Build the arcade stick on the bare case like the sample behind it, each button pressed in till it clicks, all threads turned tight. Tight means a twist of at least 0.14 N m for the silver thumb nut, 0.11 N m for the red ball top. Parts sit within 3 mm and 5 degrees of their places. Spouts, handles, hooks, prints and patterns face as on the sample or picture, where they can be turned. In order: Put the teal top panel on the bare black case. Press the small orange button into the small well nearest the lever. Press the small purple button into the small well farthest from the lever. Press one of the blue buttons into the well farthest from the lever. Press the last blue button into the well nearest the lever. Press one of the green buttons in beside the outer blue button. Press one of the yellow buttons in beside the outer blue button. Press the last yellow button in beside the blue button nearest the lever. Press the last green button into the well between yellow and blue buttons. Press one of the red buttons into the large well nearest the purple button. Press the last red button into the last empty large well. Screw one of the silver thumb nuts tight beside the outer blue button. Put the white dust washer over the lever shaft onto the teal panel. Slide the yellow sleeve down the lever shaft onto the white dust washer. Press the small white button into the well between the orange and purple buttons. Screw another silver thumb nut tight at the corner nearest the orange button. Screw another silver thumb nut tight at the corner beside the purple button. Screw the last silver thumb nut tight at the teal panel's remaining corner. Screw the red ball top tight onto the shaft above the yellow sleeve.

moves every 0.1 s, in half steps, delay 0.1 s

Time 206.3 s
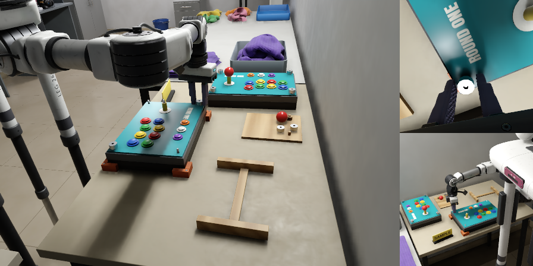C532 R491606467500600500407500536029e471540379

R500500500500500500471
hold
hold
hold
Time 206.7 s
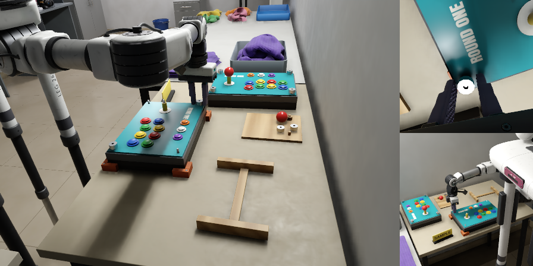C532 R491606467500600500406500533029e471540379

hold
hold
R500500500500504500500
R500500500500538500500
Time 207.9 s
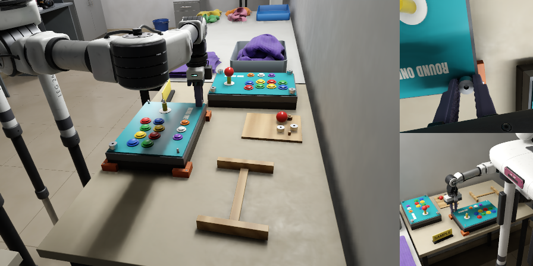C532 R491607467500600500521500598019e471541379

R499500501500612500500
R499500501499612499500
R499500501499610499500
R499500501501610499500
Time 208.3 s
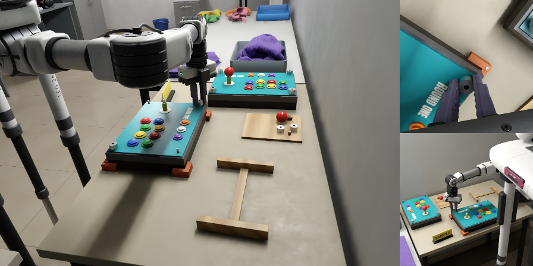C532 R491607467500600500587500550019e471540379

R500500503501612499500
R500500503500612497500
R501500501500610497500
R500500500500610497500
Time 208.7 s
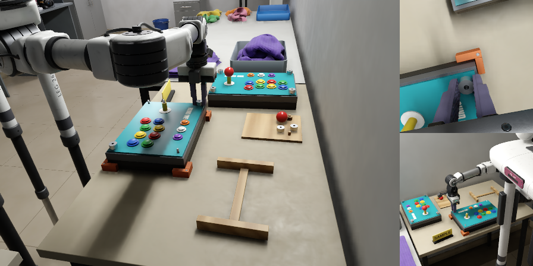C532 R491607467500600500595500469019e471540379

R500500500500612497500
R500500503500614497500
R500500500500462500500
hold
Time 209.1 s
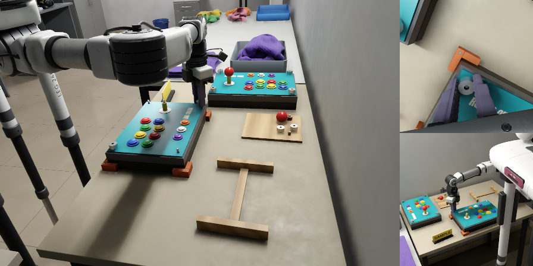C532 R491607467500600500552500414020e471539379

hold
hold
hold
R500500500500498500510
R500500500500498500509
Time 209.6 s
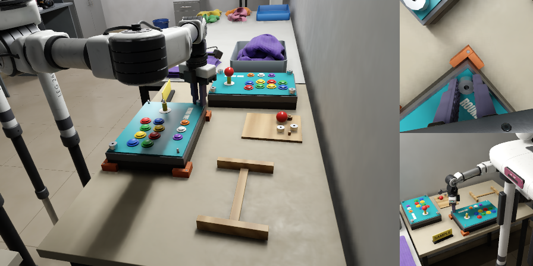C532 R491607467500600500579500439019e471539379

hold
hold
R500490500500502500500
R501468499
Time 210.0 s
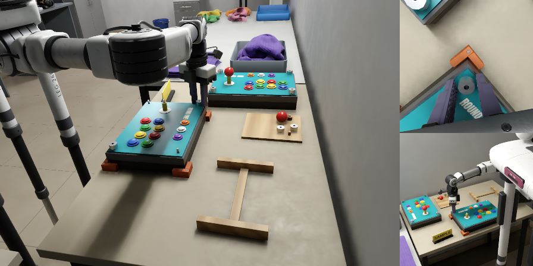C532 R491607467500600500579500439028e471539379

R512452495500510500500
R530456486500524500500
R549468477500534500500
R558484471500538500500
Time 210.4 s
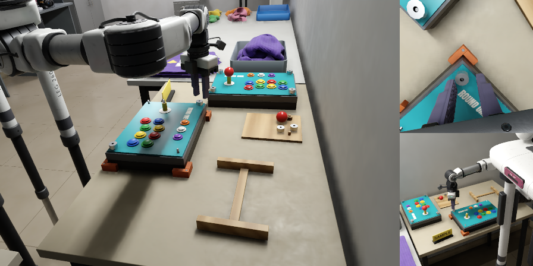C532 R494598466500600500573500432028e471535378

R561496471500538500500
R561504471500538500500
R561508471500538500500e503512503
R562510470500536500500
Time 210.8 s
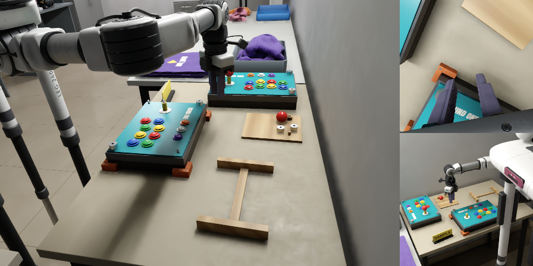C532 R507597460500600500551501414028e470534377

R562510470499536499500
R561510471499538499500
R559512470500538500500
R559512470500536500500
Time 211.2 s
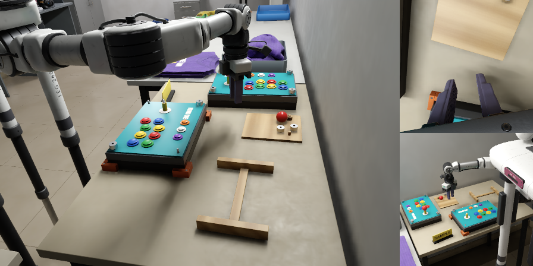C532 R521599453500600500525500403028e471536378

R561510471499536499500
R562510473499538499500
R561512471499538499500
R559516473500538500500
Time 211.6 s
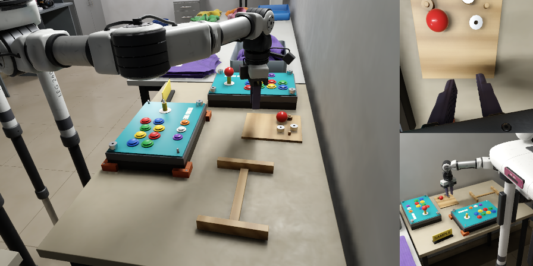C532 R534601447499600500496500400028e472538382

R556516473500536500500
R551518475499532499500
R539518480500524497500
R525518488500512497500
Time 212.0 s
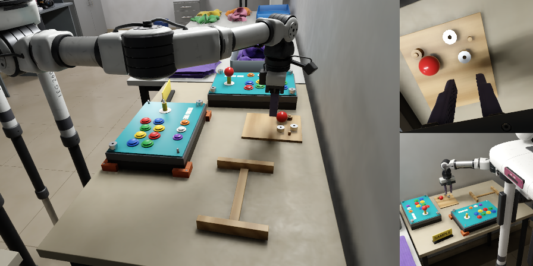C532 R547605441499600500470500405028e475540387

R513514493
hold
R500500500500500500500
hold
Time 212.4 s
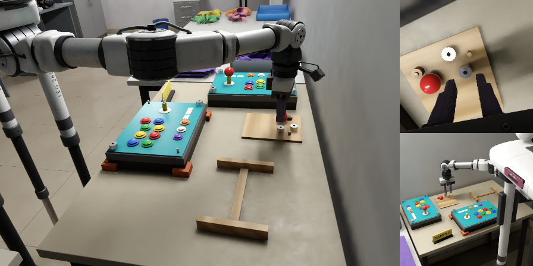C532 R550608439500600500465500406028e476542389

hold
R503518500
R504536502
R504542502
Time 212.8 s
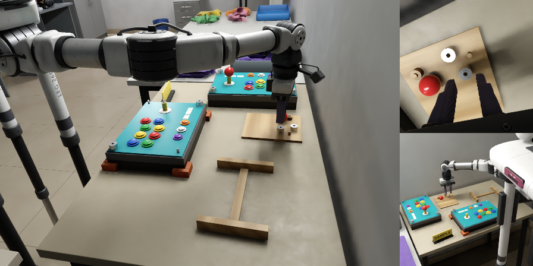C532 R551610439500600500465500407028e476542389

R503534500
R500526500
R500516500
R500508500
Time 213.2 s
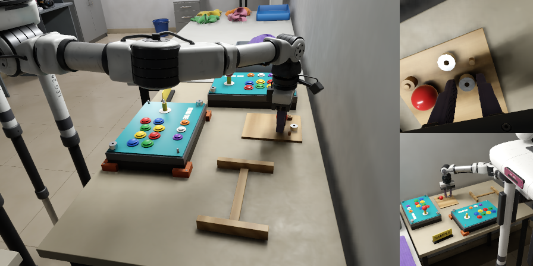C532 R551617439500600500465500406028e476546390

hold
R500500500500500500472
hold
hold
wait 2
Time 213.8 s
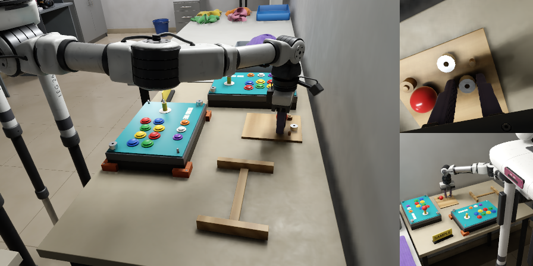C532 R551617439500600500465500406022e476547390

hold
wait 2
R485486492500492500500
R468470483500482500500
R452466474500472500500
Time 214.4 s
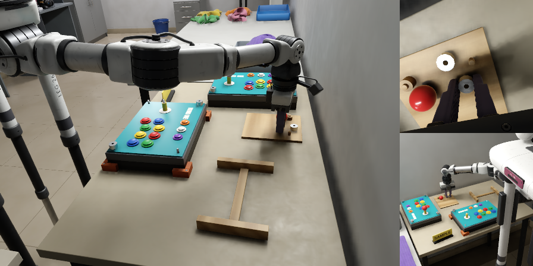C532 R550616439500600500467500406020e476546389

R438472468501466501500
R432478465500464503500
R431478463500464503500
R428480463501464501500
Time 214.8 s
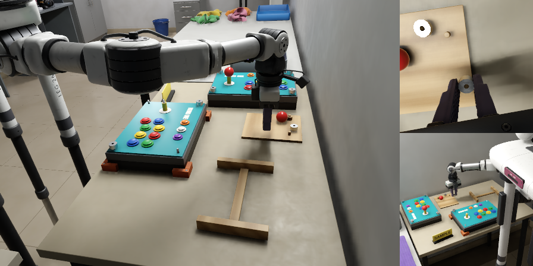C532 R537610432500600500490500401020e469541375

R428484463500462500500
R429484462500462500500e449492441
R429484462500464503500e449494444
R428484463500464503500
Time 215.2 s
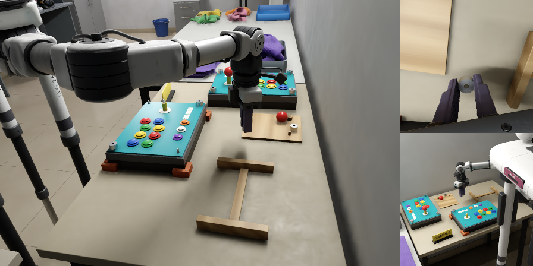C532 R522606424501600500518500402020e458538361

R429482465500464500500
R428486463500464500500
R429484462500464503500
R428484463500464503500
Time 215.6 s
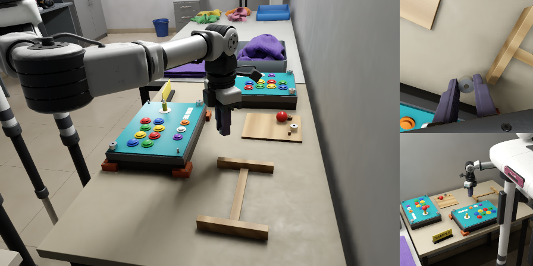C532 R506603416501600500544499410020e445536349

R428484463501464501500
R429486462501464501500
R432488465499464501500
R442494469499470501500e439502475
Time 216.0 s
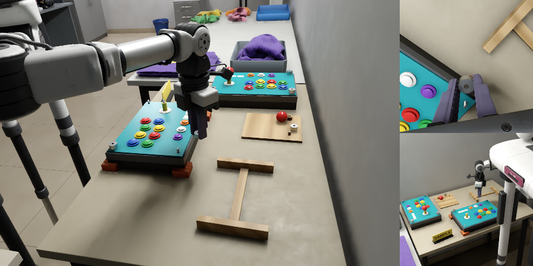C532 R490599408500600500567500426020e430533341

R453500475501476501500
R468506483501486501500
R481508491
R492508497
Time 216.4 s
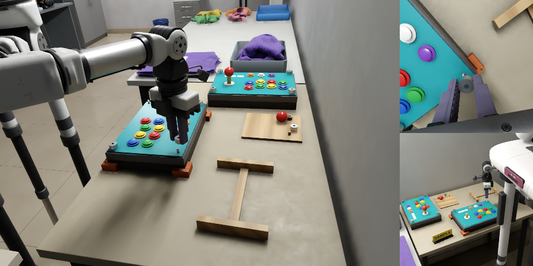C532 R480599403500600500579500439020e418534336

hold
hold
hold
R501506501
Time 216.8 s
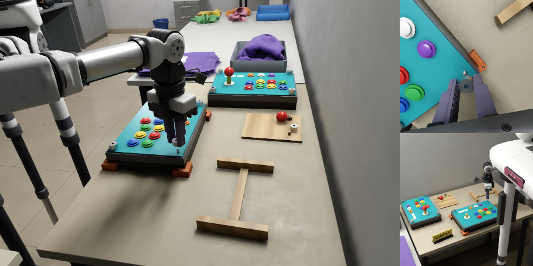C532 R478600402500600500579500439020e417535336

R501512504
R500514503
R499512501
R500512500
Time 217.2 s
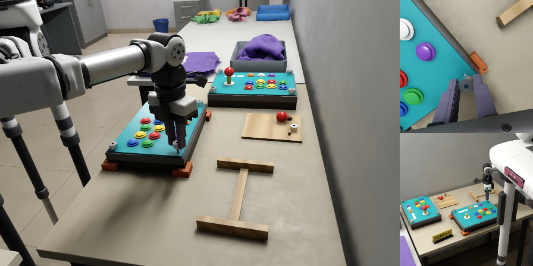C532 R478602403500600500579500439020e418535336

R500510500
R500506500
hold
hold
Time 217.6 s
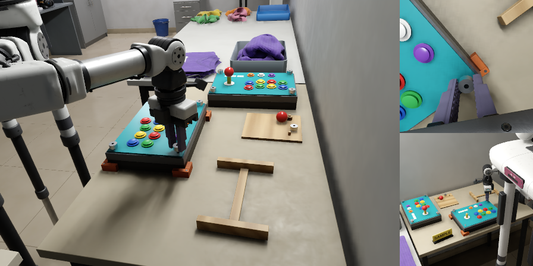C532 R478604403500600500579500439020e418536336

R500504500
R500508500500508500500
R500508500500546500500
R500502500499586499500
R500502500499606499500
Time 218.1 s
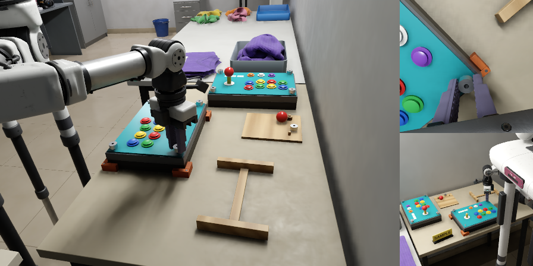C532 R478605403500600500570500428020e418537336

R500502500499612499500
R500502500499612499500e499504499
R500502500499612499500
R500502500499612499500
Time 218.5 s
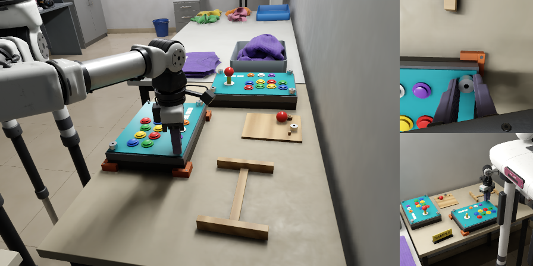C532 R478605403500600500496500400020e418537336

R500502500500610500500
R500502500500610500500
R500502500499612499500e500506500
R501504501499612499500
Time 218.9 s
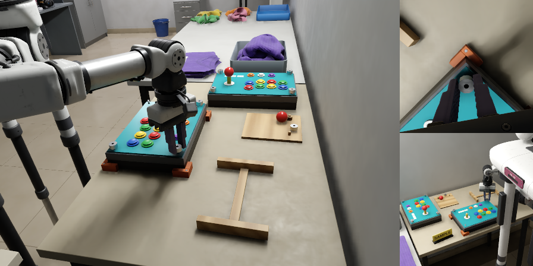C532 R478605403500600501424500435020e418536336

R501504501500610500500
R501504501501610499500
R501504501499604499500
R501504501499566499500
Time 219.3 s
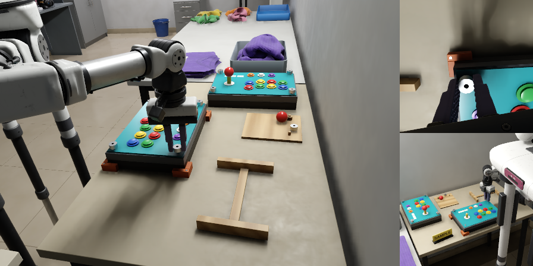C532 R478605403500600500401500512020e418537336

hold
R501502501501504499500
hold
R500500500500500500500
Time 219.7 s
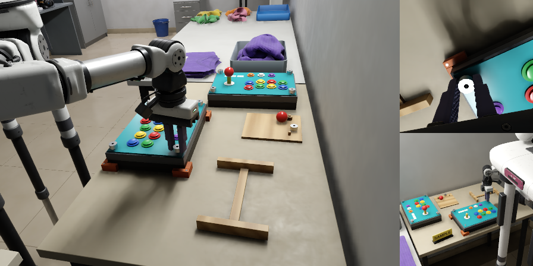C532 R478605403500600500409500541020e418536336

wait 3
R500500500500500500510
R500500500500500500508
hold
hold
R500500500500496500500
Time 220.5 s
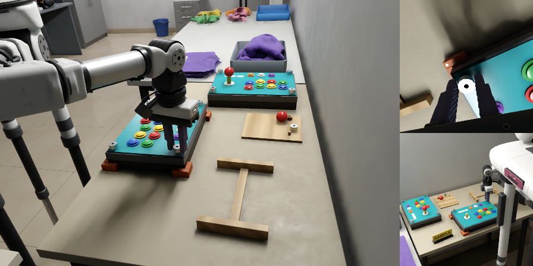C532 R478605403500600500409500541030e418536336

R501502501500462500500
R501504501500420500500
R500504500501396501500
R500502500501390501500
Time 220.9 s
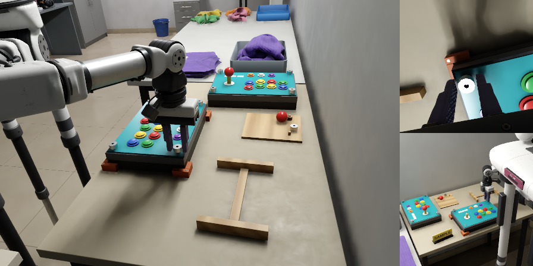C532 R479606403500600500401500512028e419536336

R500500500501388501500e499506499
R500498500500388500500
R500500500500388500500
R500500500500390500500
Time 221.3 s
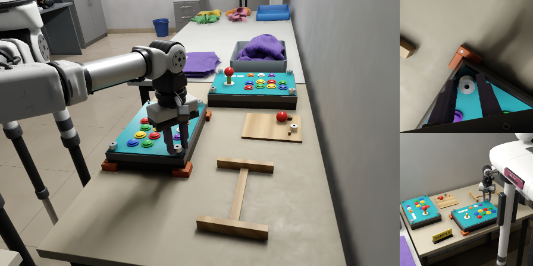C532 R479606403500600500424500435028e418537336

R500500500501390501500e500504500
R500500500500388503500
R500500500499388501500
R500500500500390500500
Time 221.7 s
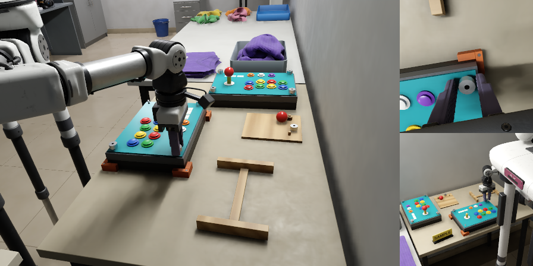C532 R479606403499600500498500400028e419537336

R500500500501390501500e499508499
R499500499501388501500
R500500500501388501500
R500500500500390500500
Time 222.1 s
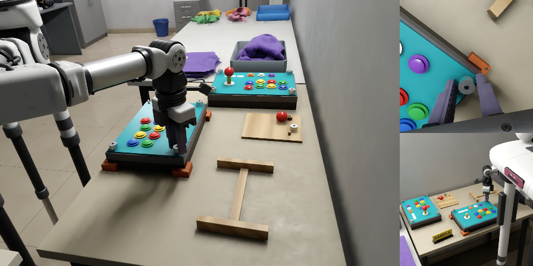C532 R478606403500600500572500431028e419537336

R500500500500390500500e497504500
R500500500500388503500
R500500500500388503500
R500498500500390500500
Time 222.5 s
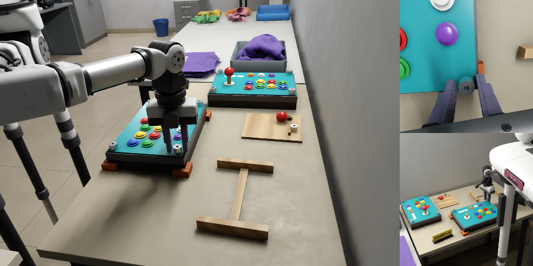C532 R478606403500600500600500507028e419538336

R500500500501390501500
R500500500501388501500
R500502500500388500500
R500500500500390500500
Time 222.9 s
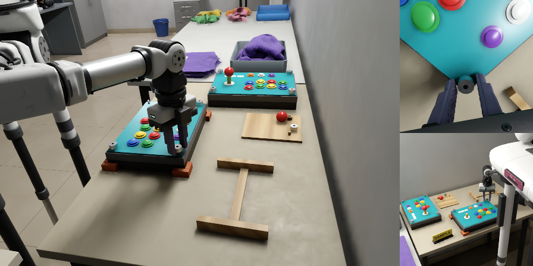C532 R478606403500600500561500579028e418537336

R500500500500390503500
R500500500500388503500
R500500500500388500500
R500500500500392500500e497508497
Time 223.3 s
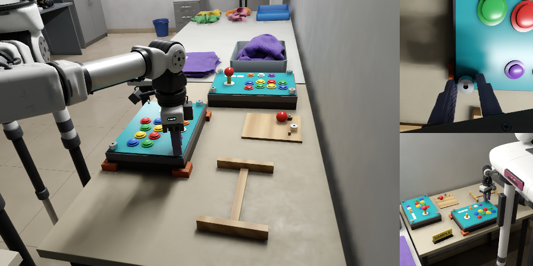C532 R478606403500600500483500599028e418537336

R500500500500426500500
hold
hold
R500500500500500500472
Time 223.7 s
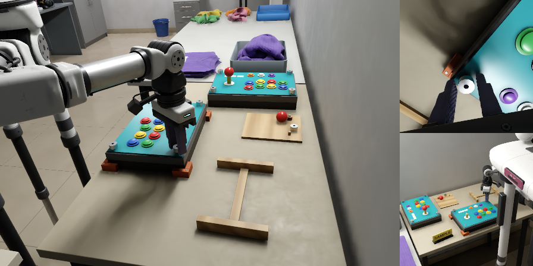C532 R479606403501600500435500576028e418538336

hold
hold
hold
hold
hold
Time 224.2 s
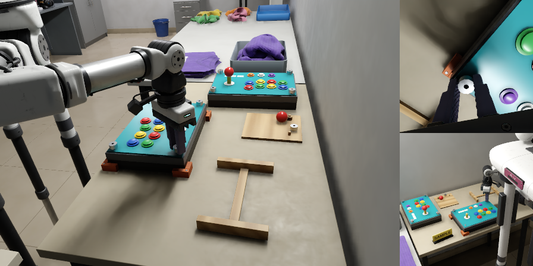C532 R479606403501600500435500576020e418538336

R500500500500502500500
R500500500500538500500
R500500500500582500500
R500500500500604500500
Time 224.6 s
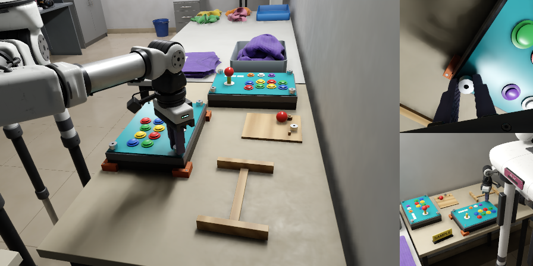C532 R479606403500600500451500587019e418538336

R500500500499610499500
R500500500499612499500
R500500500499612499500e499502499
R500500500499610499500
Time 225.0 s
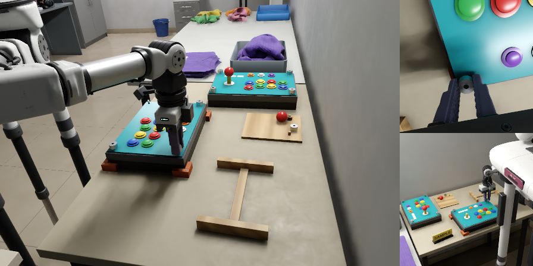C532 R479606403500600500531500595019e418537336

R500500500499610499500
R500500500499610499500
R500500500499612499500e504506502
R501500501499612499500
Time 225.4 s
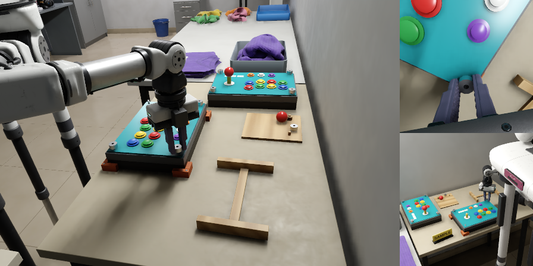C532 R478606403500600500591500541019e418537336

R501500501499612499500
R501500501500610497500
R501500501500610497500
R501500501500612497500
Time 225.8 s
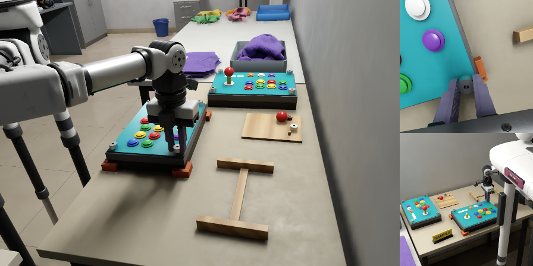C532 R478606403500600500592500460019e419538336

R501500501500612497500
R501500501499610499500
R501500501499610499500
R501500501499612499500e499502499
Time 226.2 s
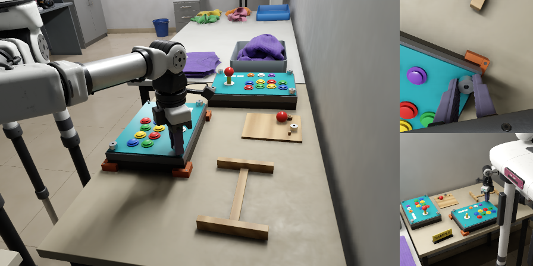C532 R478606403499600500532500405019e419537336

R501500501497612497500
R501500501497612497500
R501500501497610497500
R501500501499610499500e499502499
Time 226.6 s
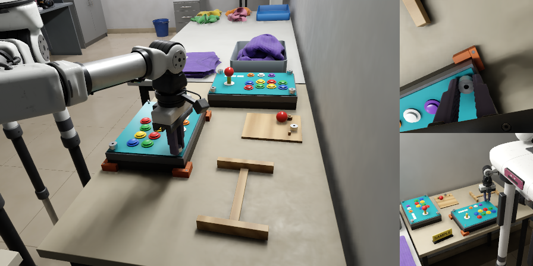C532 R478606403499600500451500413019e418537336

R501500501499612499500
R500500500499612499500
R500502500499610499500e499500499
R500502500499610499500
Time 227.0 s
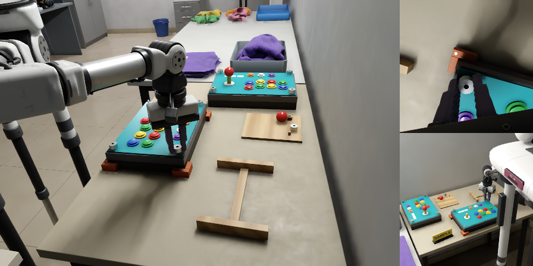C532 R478606403500600501403500477019e418537336

R500502500499608499500
R500502500499574499500
R500500500500530500500
hold
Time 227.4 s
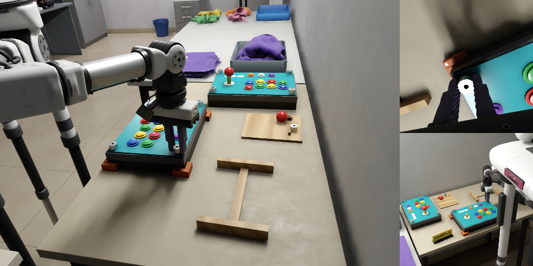C532 R478606403500600500408500540019e418537336

hold
R500500500500500500510
R500500500500500500509
hold
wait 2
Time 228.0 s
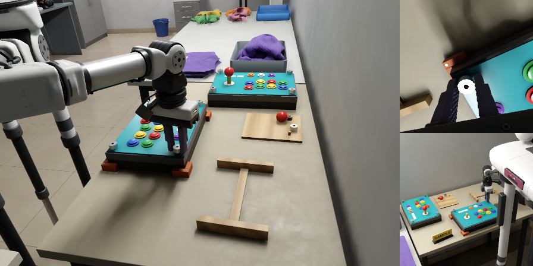C532 R478606403500600500408500540029e418537336

hold
R500500500500484500500
R500500500500440500500
R500500500500404500500e500506500
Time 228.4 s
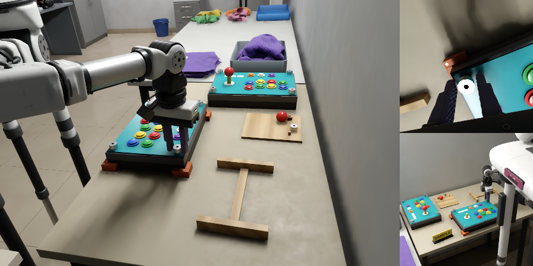C532 R478606403500600500405500530028e418537336

R500500500500392500500
R500500500501390501500
R500500500500388503500
R500500500500388500500
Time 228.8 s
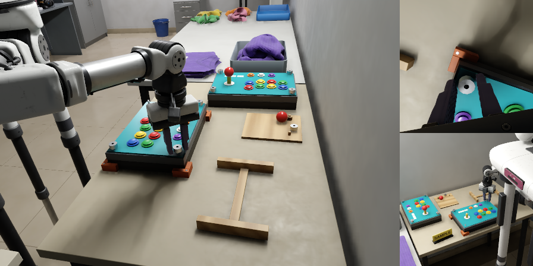C532 R478606403500600501412500452028e418537336

R500500500500390500500e500506500
R500500500500390500500
R500500500501388501500
R499500499500388503500
